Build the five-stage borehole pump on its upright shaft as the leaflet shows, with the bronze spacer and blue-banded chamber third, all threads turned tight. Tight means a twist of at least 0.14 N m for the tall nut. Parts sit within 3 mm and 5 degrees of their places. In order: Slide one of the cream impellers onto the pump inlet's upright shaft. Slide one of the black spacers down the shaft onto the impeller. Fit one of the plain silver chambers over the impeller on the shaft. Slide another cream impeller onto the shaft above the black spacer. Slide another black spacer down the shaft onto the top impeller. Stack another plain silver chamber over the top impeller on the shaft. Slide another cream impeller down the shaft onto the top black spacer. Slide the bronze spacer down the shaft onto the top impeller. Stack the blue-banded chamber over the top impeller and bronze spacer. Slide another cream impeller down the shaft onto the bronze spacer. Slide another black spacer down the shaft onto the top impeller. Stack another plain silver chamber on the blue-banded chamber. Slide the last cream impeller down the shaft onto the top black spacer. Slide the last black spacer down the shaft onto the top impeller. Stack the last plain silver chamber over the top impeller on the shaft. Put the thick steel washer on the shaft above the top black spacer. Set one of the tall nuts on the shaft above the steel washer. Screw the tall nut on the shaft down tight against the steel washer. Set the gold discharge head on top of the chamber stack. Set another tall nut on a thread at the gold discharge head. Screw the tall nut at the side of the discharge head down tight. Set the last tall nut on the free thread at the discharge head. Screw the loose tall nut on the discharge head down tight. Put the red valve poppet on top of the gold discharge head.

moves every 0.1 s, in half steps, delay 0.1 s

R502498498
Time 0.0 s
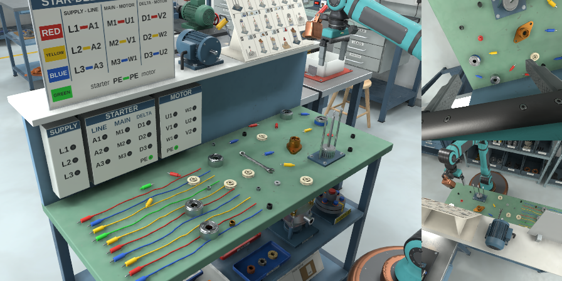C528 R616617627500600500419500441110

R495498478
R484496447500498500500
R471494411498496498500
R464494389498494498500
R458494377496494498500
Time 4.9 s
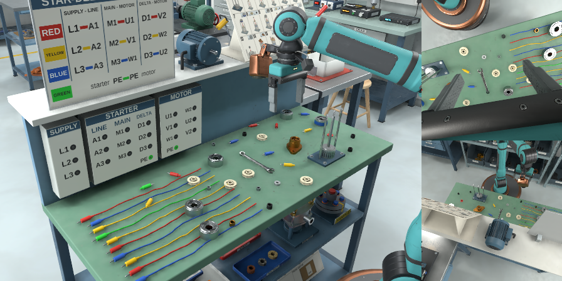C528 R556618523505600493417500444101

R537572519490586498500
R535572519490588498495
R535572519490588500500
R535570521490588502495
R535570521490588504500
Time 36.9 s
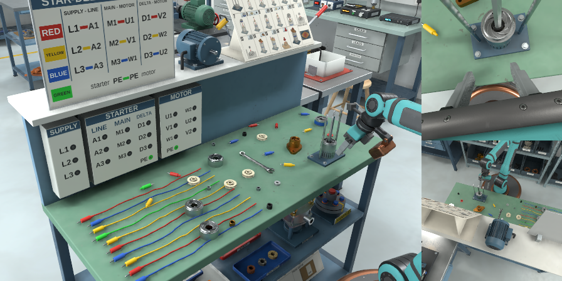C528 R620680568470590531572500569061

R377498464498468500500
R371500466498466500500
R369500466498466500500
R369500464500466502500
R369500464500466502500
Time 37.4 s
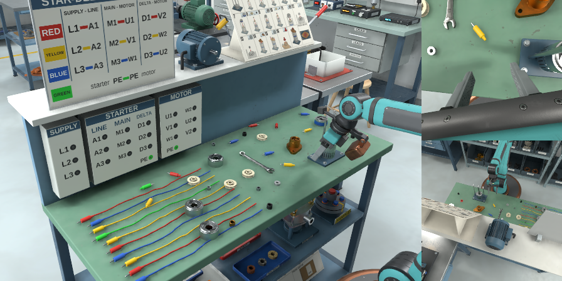C528 R590680559464591522551499586061

R371500464500466502500
R371500464498466502500
R371500466498468502500
R383504474498474502500
R396510485500480502500
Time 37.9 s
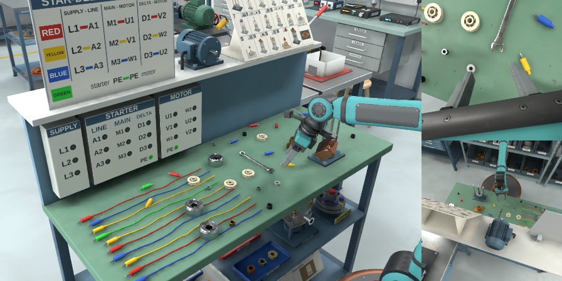C528 R564681553460591513531500595061

R410514497500488502500
R420518507
R424522513
R427522516
R432522514500498500500
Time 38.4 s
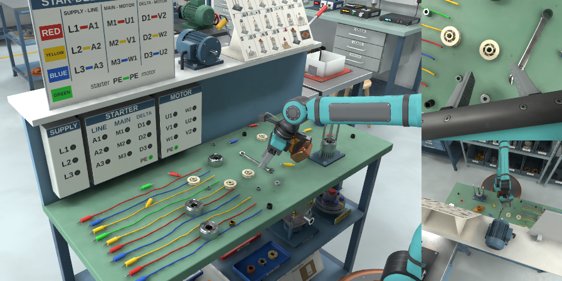C528 R545685554459591510524500597061

R442518512
R462510507
hold
R498498500
hold
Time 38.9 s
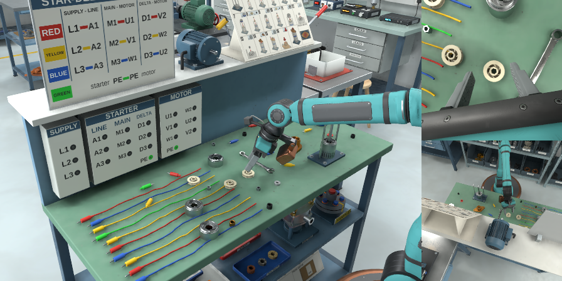C528 R535688556459591510523500597061

hold
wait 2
R500514500500502502500
R500532500
R500540500500502500500
R502534498500502500500
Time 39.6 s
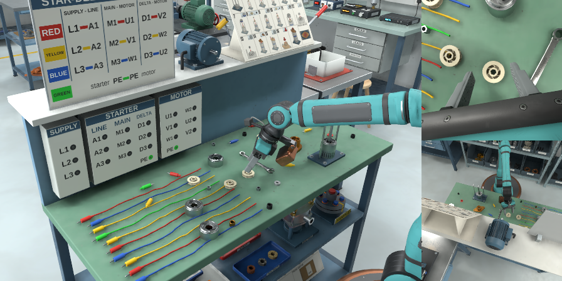C528 R535691556459590510524500597061

R500524498
R502520498
R502512500
hold
hold
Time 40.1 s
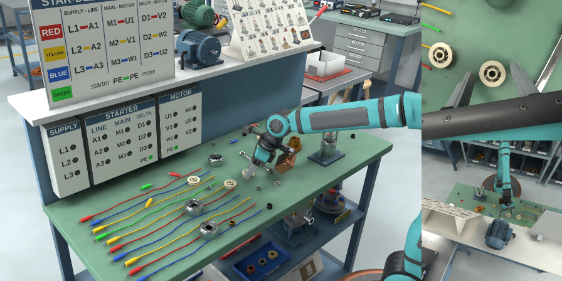C528 R535697556459590511525500597061

R502498498500500500476
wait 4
R502498500500500500493
hold
R502498500500500500504
hold
